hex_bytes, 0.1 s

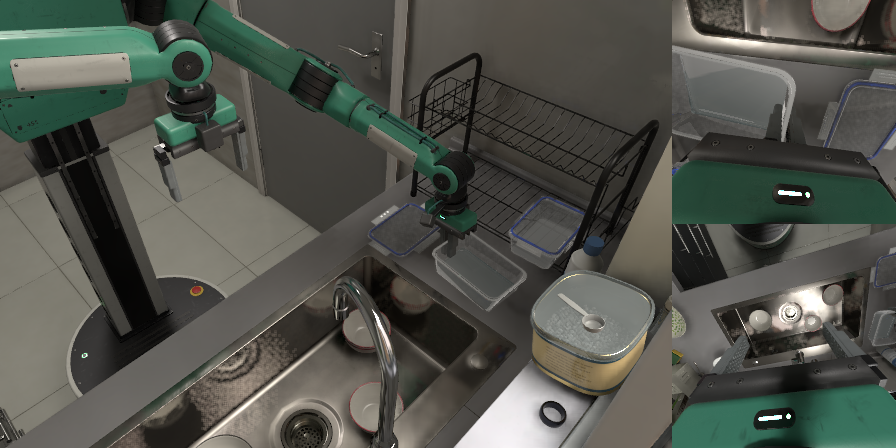R -214 531 682, 0 100 0, 76 0 64, 110. L 238 891 859, 7 99 -9, -63 11 77, 7. Camera 963, -1 68 73, 100 2 0

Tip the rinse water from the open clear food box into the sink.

8008008008008008000008B68617F080281C7FCFFF
